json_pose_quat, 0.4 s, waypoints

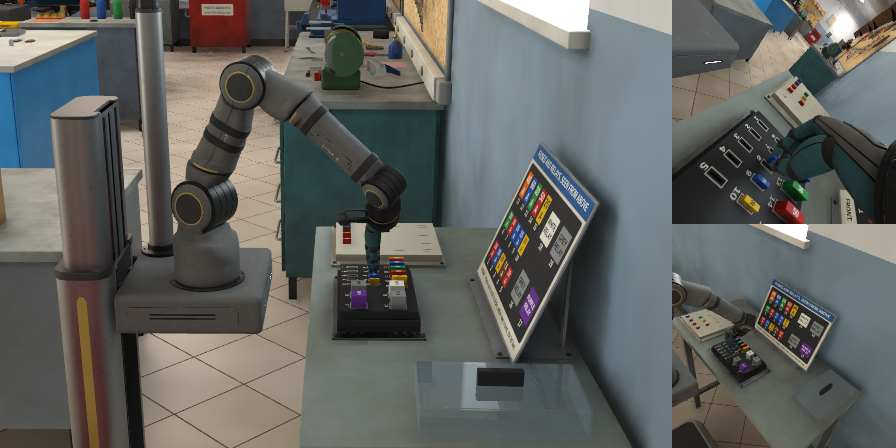R 391 -5 46, 0 0 -100, 0 100 0, 1, tips 12 34 104, 19 47 105, 5 46 105. Base. Camera 313 -1685 681, 0 95 -31, 100 0 1
{"arm": {"position": [0.391, -0.005, 0.046], "rotation": [0.002, -0.002, -1.000, 0.000], "gripper": 0.001, "thumb": [0.012, 0.034, 0.104], "index": [0.019, 0.047, 0.105], "middle": [0.005, 0.046, 0.105]}, "base": [0.000, 0.000, 0.000]}

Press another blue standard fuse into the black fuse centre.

{"arm": {"position": [0.391, -0.007, 0.041], "rotation": [-0.002, 0.008, -1.000, -0.031], "gripper": 0.000, "thumb": [0.013, 0.046, 0.100], "index": [0.018, 0.041, 0.102], "middle": [0.004, 0.040, 0.102]}}
